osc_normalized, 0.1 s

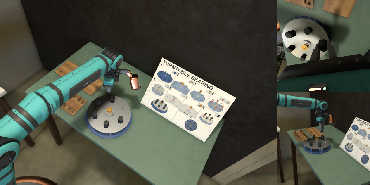R 763 34 938, 0 1 -100, 85 53 0, 24. Camera 246 -393 1847, 53 26 -81, 60 -79 14

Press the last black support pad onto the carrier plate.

[-0.014, -0.162, -0.021, -0.001, 0.002, -0.021, 0.98]
